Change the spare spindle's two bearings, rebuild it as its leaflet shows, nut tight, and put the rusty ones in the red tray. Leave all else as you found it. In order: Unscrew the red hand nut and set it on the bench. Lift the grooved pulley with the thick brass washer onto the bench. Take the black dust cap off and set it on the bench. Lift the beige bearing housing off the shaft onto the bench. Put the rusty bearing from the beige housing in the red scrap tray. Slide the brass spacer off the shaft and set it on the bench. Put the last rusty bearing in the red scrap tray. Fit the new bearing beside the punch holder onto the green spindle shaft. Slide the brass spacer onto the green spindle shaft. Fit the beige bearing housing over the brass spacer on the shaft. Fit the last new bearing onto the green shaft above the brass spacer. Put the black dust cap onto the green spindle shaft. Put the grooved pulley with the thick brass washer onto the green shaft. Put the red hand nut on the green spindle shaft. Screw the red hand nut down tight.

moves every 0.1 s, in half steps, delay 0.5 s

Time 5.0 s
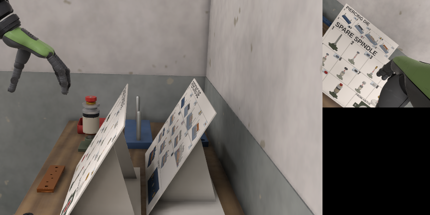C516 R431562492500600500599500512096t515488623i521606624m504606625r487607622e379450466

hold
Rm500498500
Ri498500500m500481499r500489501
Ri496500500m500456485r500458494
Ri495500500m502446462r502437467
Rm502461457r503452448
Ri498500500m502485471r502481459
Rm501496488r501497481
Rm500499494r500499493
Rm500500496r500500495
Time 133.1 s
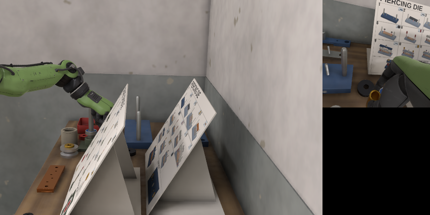C516 R459612590513594532592500461009t515529624i515562625m506545563r490543556e385563524

R449434545499480502500
R449456545500472500500
R458470540500474500500
R470490528500480500500
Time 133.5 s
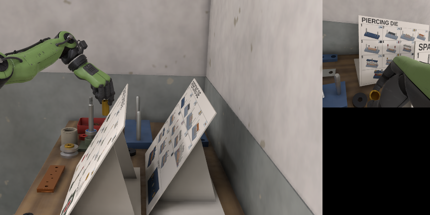C516 R457591592520594529582500443009t515529624i515562625m506545562r489543556e391560527

R481510518499484502500
R491516509
R496510505502496501500
hold
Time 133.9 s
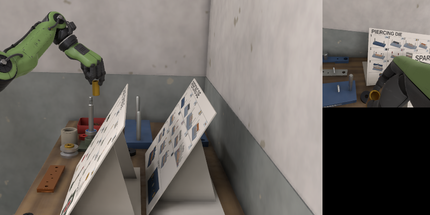C516 R448578600516594530589500454009t515529624i515562625m506545562r489543556e392561533

hold
hold
R501508503500498500500
R501520503500494500500
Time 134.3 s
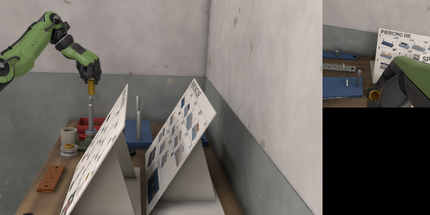C516 R445579603513594531592500462009t515529624i515562625m506545562r489543556e390563534

R502536501500492500500
R500546500500490500500
R500560500500486500500
R500572500500484500500
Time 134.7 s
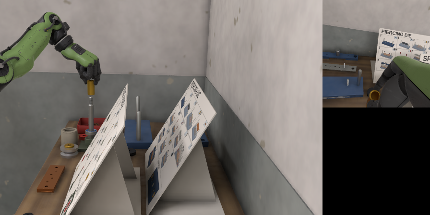C516 R444579603513594532593500462009t515529624i515562625m506545562r489543556e389563534

R500578500500482500500
R500576500500482500500
R500566500500484500500
R502554501501488498500
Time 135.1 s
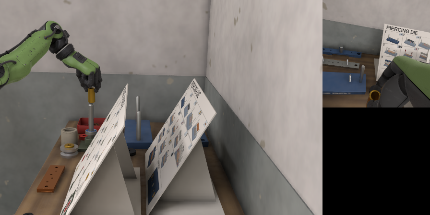C516 R445587604511594533595500468009t515529624i515562625m506545562r489543556e387564531

R500540500500492500500
R500526500500494500500
R500514500
hold
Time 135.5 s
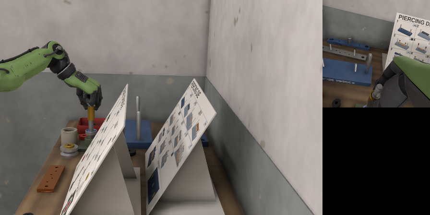C516 R445603604506594533598500480009t515529624i515562625m506545562r489543556e381566528

R500500500
hold
Rt500510497i501491498
Rt500503499i500497499
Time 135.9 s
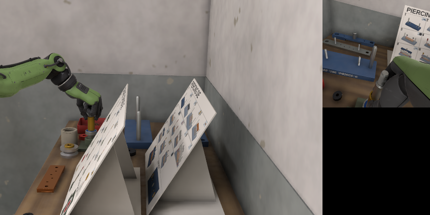C516 R445611604505594533599500486009t515529624i515562625m506545562r489543556e379568527

Rt500499500i500501500
Rt500498500i500502500
Rt500497500i500503500
Rt500496500i500504500
Rt500489500i500512500m500499505r500498504
Rt500482500i500519500m500499506r500499505
Rt500484500i500517500m500500506r501499505
Rm500500506r501499505
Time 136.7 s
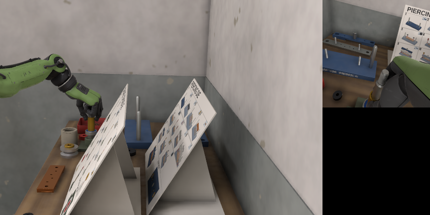C516 R445611604505594534599500486012t515527624i515564625m506545562r489543556e379568527

Rm500500505r500499505
Rm500500504r500499504
Rm500500502
hold
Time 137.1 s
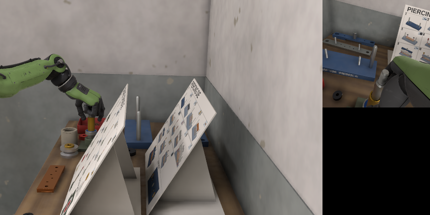C516 R445611604505594534599500486030t515516625i515577626m506544567r489542559e379568527

R500498500
R500486500500502500500
R500470500500506500500
R499446502500512500500
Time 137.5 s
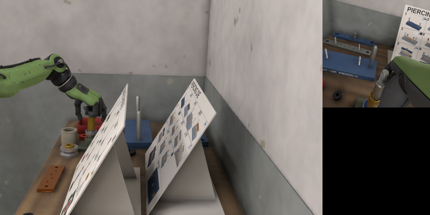C516 R445611604505594534599500486044t515506624i515587626m506544574r490540566e379568527

R499428502500516500500
R499414502500520500500
R497410501500520500500
R490420502500516500500
R482438505
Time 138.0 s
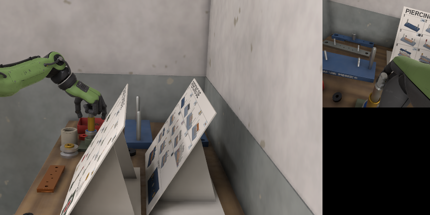C516 R445608604505594534599500484044t515506624i515587626m506544574r490540566e379567527

R465466510500494500500
R450490515500480500500
R437514518498470499500
R436532520500466500500
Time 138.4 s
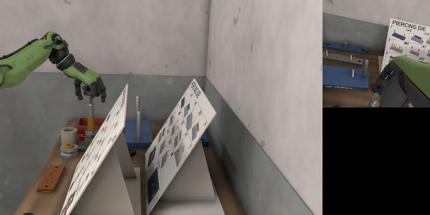C516 R445591604510594533596500472044t515506624i515587626m506544574r490540566e385565529

R443556518500466500500
R453576516500468500500
R471594511500472500500
R486602507500478500500
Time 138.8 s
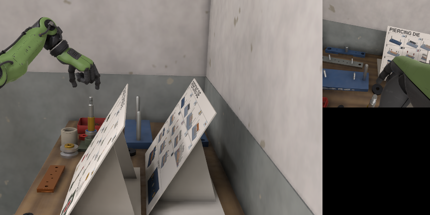C516 R438583606509594533597500474044t515506624i515587626m506544574r490540566e384566531

R497598503500484500500
R500584500500488500500
R500560500500492500500
R498538499500494500500
